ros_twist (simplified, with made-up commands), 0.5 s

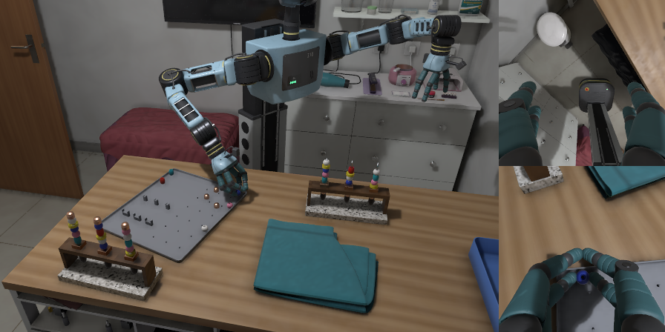R 336 -474 895, 62 20 -76, 30 -95 0, 0, tips 19 -6 131, 19 7 131, -19 17 131, -19 -14 131. L 561 184 1140, 0 0 -100, 0 -100 0, 112, tips 19 66 131, 19 -66 131, -19 -66 131, -19 66 131. Base. Camera 1225 -1138 1657, -67 53 -52, 62 78 0

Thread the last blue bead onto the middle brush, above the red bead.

right_twist: {linear: {x: 0.150, y: 0.123, z: 0.146}, angular: {x: 0.00, y: 0.18, z: -0.68}}
right_gripper: {position: 0.000}
right_thumb: {thumb_x: 0.000, thumb_y: 0.000, thumb_z: 0.000}
right_index: {index_x: 0.000, index_y: 0.000, index_z: 0.000}
right_middle: {middle_x: 0.000, middle_y: 0.000, middle_z: 0.000}
right_ring: {ring_x: 0.000, ring_y: 0.000, ring_z: 0.000}
left_twist: {linear: {x: 0.000, y: 0.000, z: 0.000}, angular: {x: 0.00, y: 0.00, z: 0.00}}
left_gripper: {position: 0.112}
left_thumb: {thumb_x: 0.000, thumb_y: 0.000, thumb_z: 0.000}
left_index: {index_x: 0.000, index_y: 0.000, index_z: 0.000}
left_middle: {middle_x: 0.000, middle_y: 0.000, middle_z: 0.000}
left_ring: {ring_x: 0.000, ring_y: 0.000, ring_z: 0.000}
cmd_vel: {linear: {x: 0.000, y: 0.000}, angular: {z: 0.000}}
